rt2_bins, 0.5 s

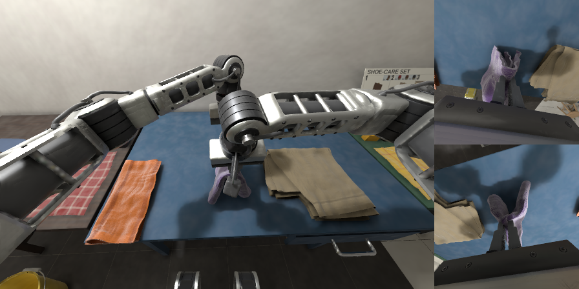R 354 -47 963, 26 -6 -96, -4 100 -7, 8. L 464 -42 962, -17 -8 -98, 5 -100 7, 9. Base. Head 0 45. Camera 121 0 1288, 71 0 -71, 0 -100 0

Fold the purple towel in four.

0 128 131 128 102 126 124 245 128 131 128 101 127 131 243 128 128 128 128 128
